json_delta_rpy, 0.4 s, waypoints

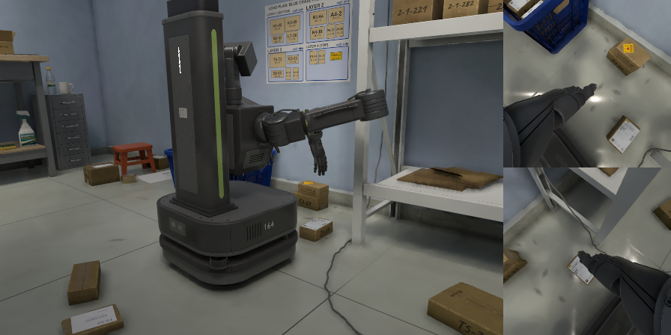R 391 -91 343, 12 71 -70, 17 -71 -69, 31, tips 58 74 72, 28 113 89, 5 122 93, -18 114 89, -40 96 77. L 383 88 342, 12 -71 -69, -17 -70 69, 31, tips 58 -74 73, 28 -113 89, 5 -121 93, -18 -114 89, -40 -96 78. Base. Camera -847 -1057 673, 66 71 -22, 73 -68 -3

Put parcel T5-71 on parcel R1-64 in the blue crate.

{"right": {"position": {"x": -0.1, "y": 0.1, "z": 0.1}, "thumb": {"thumb_x": 0.2, "thumb_y": -0.1, "thumb_z": 0.0}, "index": {"index_x": 0.3, "index_y": -0.2, "index_z": 0.2}, "middle": {"middle_x": 0.0, "middle_y": 0.3, "middle_z": -0.2}, "ring": {"ring_x": 0.4, "ring_y": -0.1, "ring_z": 0.4}, "little": {"little_x": 0.6, "little_y": -0.2, "little_z": 0.1}}, "left": {"position": {"x": -0.1, "y": 0.0, "z": 0.1}, "thumb": {"thumb_x": 0.1, "thumb_y": -0.2, "thumb_z": 0.2}, "index": {"index_x": 0.1, "index_y": 0.0, "index_z": 0.0}, "middle": {"middle_x": 0.1, "middle_y": 0.0, "middle_z": 0.0}, "ring": {"ring_x": 0.1, "ring_y": 0.0, "ring_z": 0.0}, "little": {"little_x": 0.2, "little_y": 0.4, "little_z": 0.1}}, "base": {"forward": -36.2, "left": -125.2, "turn_left": -6.1}}
